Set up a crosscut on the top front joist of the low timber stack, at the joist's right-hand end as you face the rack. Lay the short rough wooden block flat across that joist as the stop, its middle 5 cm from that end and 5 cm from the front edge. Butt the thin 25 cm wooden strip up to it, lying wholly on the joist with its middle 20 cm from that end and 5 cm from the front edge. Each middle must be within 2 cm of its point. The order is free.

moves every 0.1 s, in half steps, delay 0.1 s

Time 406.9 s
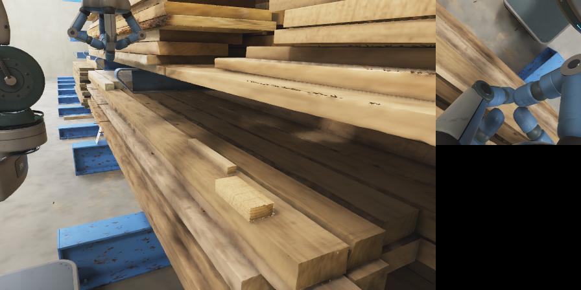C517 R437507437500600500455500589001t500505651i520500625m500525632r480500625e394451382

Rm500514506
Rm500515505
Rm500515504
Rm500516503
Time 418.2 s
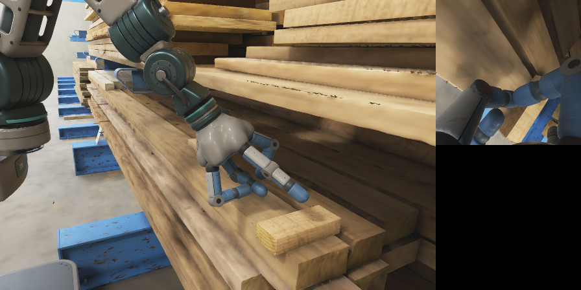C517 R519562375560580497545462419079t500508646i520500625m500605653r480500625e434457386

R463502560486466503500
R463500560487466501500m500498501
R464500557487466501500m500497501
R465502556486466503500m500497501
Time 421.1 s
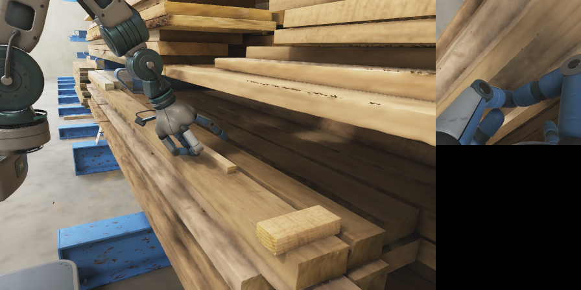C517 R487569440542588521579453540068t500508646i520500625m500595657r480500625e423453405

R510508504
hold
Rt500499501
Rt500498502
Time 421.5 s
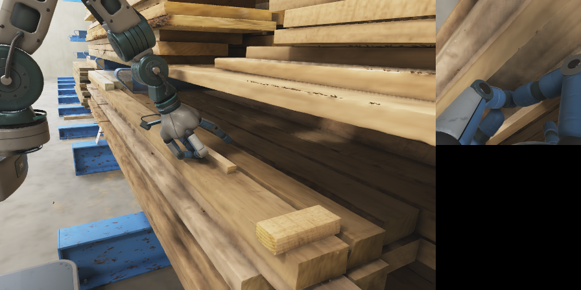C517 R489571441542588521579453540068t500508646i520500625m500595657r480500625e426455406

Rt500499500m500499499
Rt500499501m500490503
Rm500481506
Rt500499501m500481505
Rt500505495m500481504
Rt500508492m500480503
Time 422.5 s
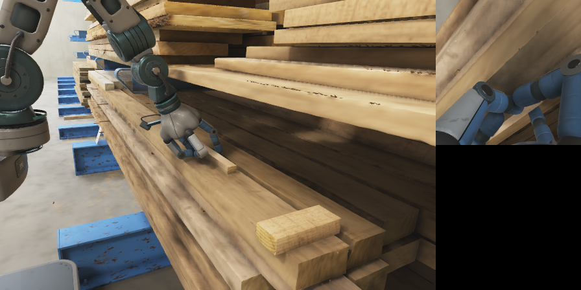C517 R489571441542588521579453540023t500514639i520500625m500556664r480500625e426455406

Rt500498503m500483498
Rt500498503m500481497
Rt500498503m500481497
R499502496
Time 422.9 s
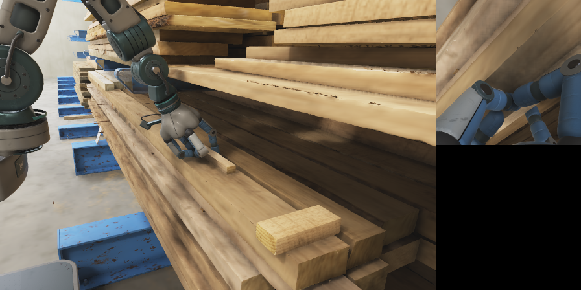C517 R489571441542588521579453540017t500511643i520500625m500546664r480500625e426455406

R500488480
R505476459t500501498
R518478435t500505494
R529490417
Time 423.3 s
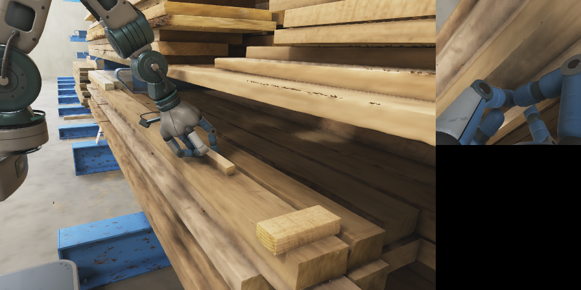C517 R489568437542588521579453540017t500507647i520500625m500543664r480500625e423454402

R536496407
R539498405
R536498405
R536500405
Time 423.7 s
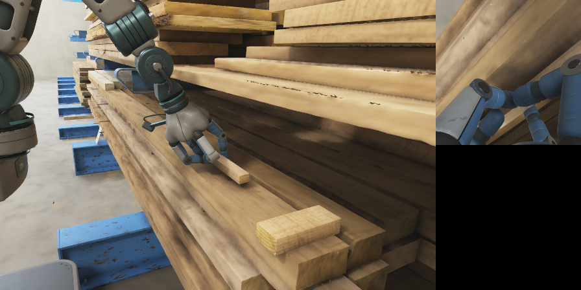C517 R497567419542588521579453540016t500508645i520500625m500543664r480500625e425454391

R536502410
R534506417
R531510428
R527514438
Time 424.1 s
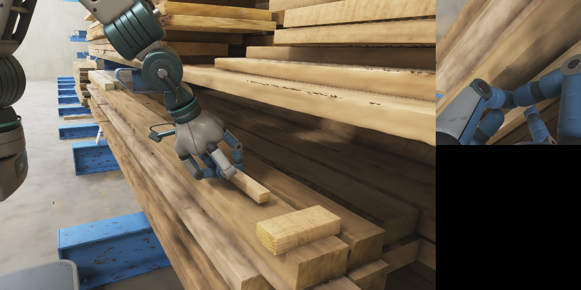C517 R505568398542588521579453540016t500508645i520500625m500543664r480500625e430458379

R524514450
R521512458
R515506469
R512502478
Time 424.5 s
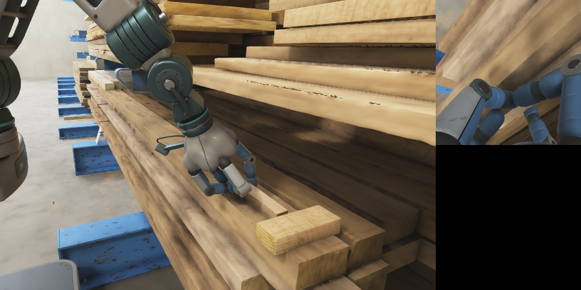C517 R509570388542588521579453540016t500508644i520500625m500543664r480500625e433460374

R507502487
hold
hold
Rt500504498m500513500
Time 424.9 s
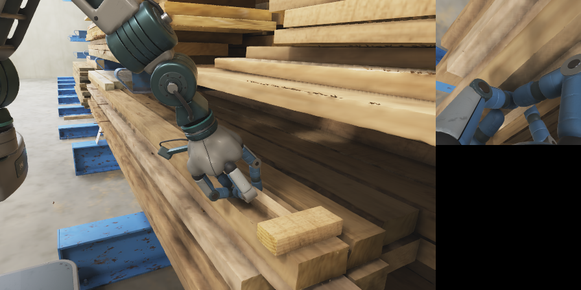C517 R511570385542588521579453540016t500508644i520500625m500543664r480500625e434461373

Rt500507497m500520500
Rt500508496m500520500
Rt500503499m500520498
R500500500t500498501m500520497
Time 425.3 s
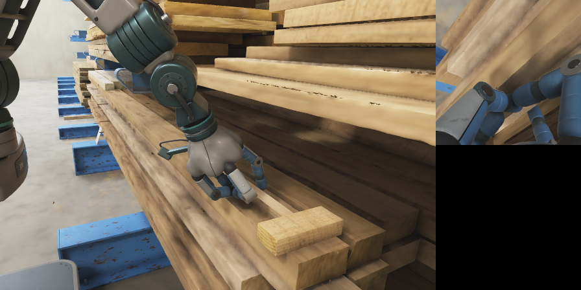C517 R511571385542588521579453540026t500515641i520500625m500560664r480500625e434461373

Rt500496502m500513498
Rm500507498
Rt500498501m500503497
Rm500505497
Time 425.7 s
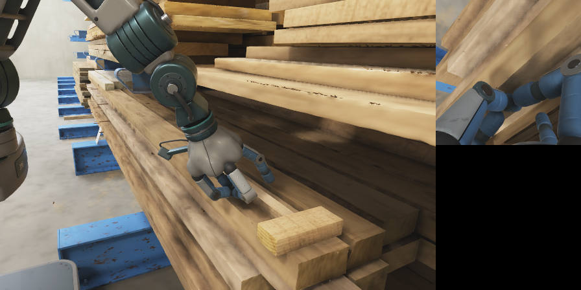C517 R511571385542588521579453540046t500512642i520500625m500577662r480500625e434461373

Rm500504497
Rm500501498
hold
R497496500m500498499
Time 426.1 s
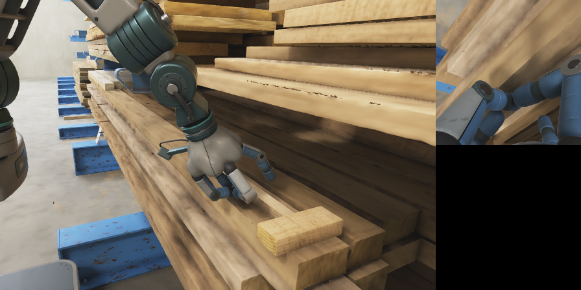C517 R511571385542588521579453540051t500511643i520500625m500581659r480500625e434461373

R486480494
R473462487
R455452476
R441452471
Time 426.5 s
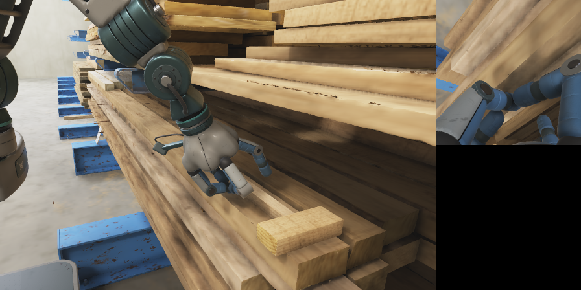C517 R507565383542588521579453540049t500511643i520500625m500579658r480500625e426457371

R430454465
R426458463
R423460463
R426460463e413486484
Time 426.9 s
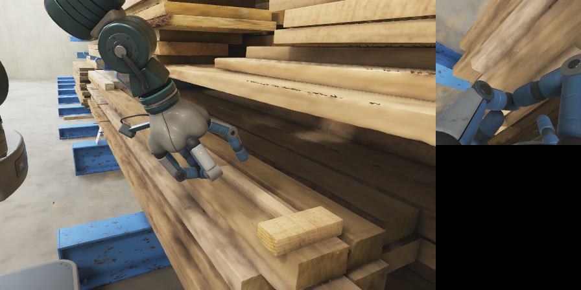C517 R494557377543588521579453540049t500511643i520500625m500579658r480500625e413452369

R431464466
R437468469
R445472472
R455476476
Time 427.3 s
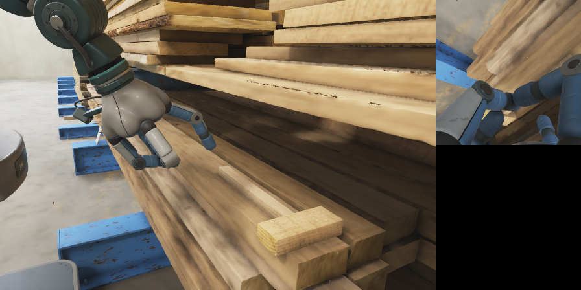C517 R478548369543588521579453540049t500511643i520500625m500579658r480500625e391450367

R472486485
hold
hold
hold
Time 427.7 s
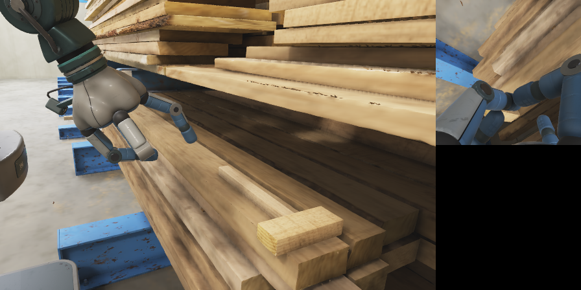C517 R473546366542588521579453540049t500511643i520500625m500579658r480500625e387449367

Ri500500501r500500501
Rt500487509i507500511m500502500r493500511
Rt500461520i528500529m500507500r472500529
Rt500428519i555500532m500512500r445500532
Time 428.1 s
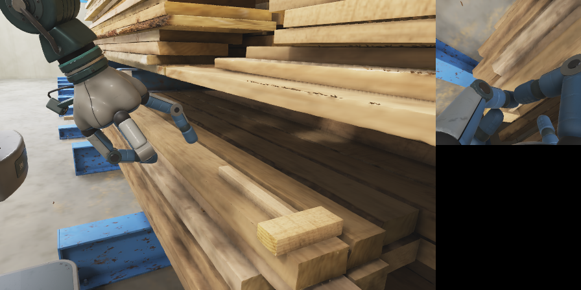C517 R473546366542588521579453540067t500495654i529500638m500581658r471500638e388449367

Rt500416505i563500520m500512500r437500520
Rt500439495i546500505r454500505
Rt500467493i525500498r475500498
Rt500488496
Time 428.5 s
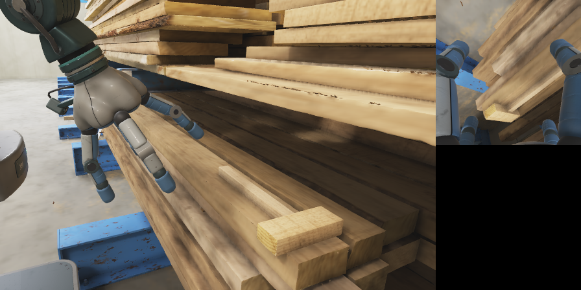C517 R473546366542588521579453540160t500414660i588500659m500593658r412500659e388449367

hold
hold
hold
hold
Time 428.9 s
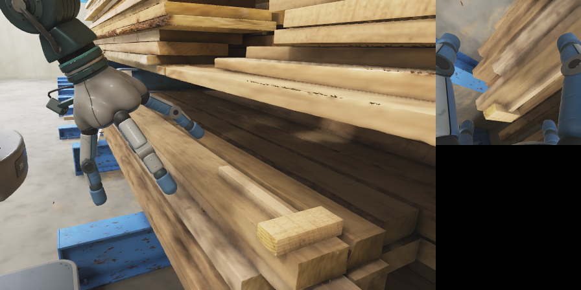C517 R473546366542588521579453540161t500407658i594500658m500594658r406500658e388449367

hold
hold
hold
hold
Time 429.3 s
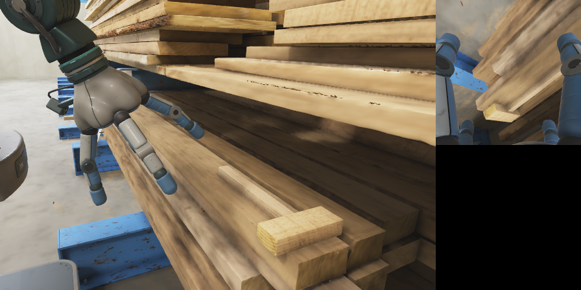C517 R473546366542588521579453540161t500407657i594500658m500594658r406500658e388449367

hold
hold
hold
hold
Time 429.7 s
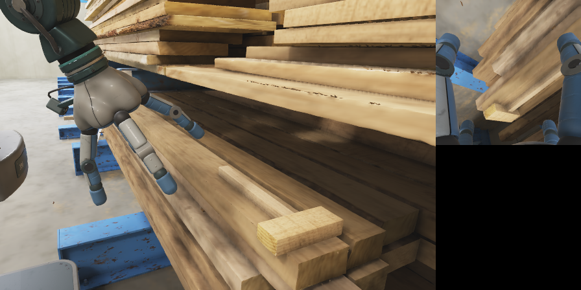C517 R473546366542588521579453540161t500407657i594500658m500594658r406500658e388449367

done
